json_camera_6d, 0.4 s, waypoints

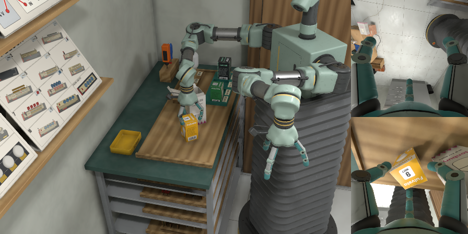R 64 1 1957, 7 82 57, 61 -49 63, 86, tips 0 -51 146, 44 26 147, -44 26 147. L 336 143 1318, 6 82 57, -36 -51 78, 142, tips 0 82 147, 71 -41 147, -71 -41 147. Base. Camera 1241, -6 -82 -57
{"right": {"position": [0.064, 0.001, 1.957], "rotation": [-0.793, -0.301, 0.529, 0.605, -0.488, 0.629], "gripper": 0.086, "thumb": [0.000, -0.051, 0.146], "index": [0.044, 0.026, 0.147], "middle": [-0.044, 0.026, 0.147]}, "left": {"position": [0.336, 0.143, 1.318], "rotation": [-0.931, 0.253, -0.261, -0.358, -0.510, 0.782], "gripper": 0.142, "thumb": [0.000, 0.082, 0.147], "index": [0.071, -0.041, 0.147], "middle": [-0.071, -0.041, 0.147]}, "base": [0.000, 0.000, 0.000]}

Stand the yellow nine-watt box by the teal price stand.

{"right": {"position": [0.065, 0.019, 1.971], "rotation": [-0.791, -0.306, 0.530, 0.609, -0.484, 0.629], "gripper": 0.087, "thumb": [0.000, -0.051, 0.146], "index": [0.044, 0.026, 0.147], "middle": [-0.044, 0.026, 0.147]}, "left": {"position": [0.336, 0.143, 1.318], "rotation": [-0.931, 0.253, -0.261, -0.358, -0.510, 0.782], "gripper": 0.142, "thumb": [0.000, 0.082, 0.147], "index": [0.071, -0.041, 0.147], "middle": [-0.071, -0.041, 0.147]}, "base": [0.000, 0.000, 0.000]}
